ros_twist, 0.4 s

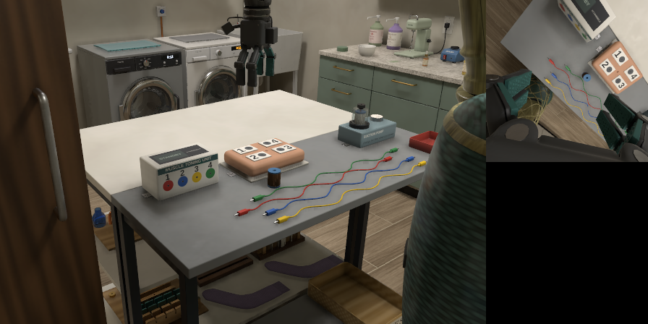R 614 -326 1198, 0 0 -100, 0 -100 0, 112. Base. Camera 201 752 1478, 35 -85 -40, -92 -38 0

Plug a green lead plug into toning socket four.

twist: {linear: {x: 0.000, y: 0.000, z: 0.000}, angular: {x: 0.00, y: 0.00, z: 0.00}}
gripper: {position: 0.112}
cmd_vel: {linear: {x: 0.000, y: 0.000}, angular: {z: -0.318}}
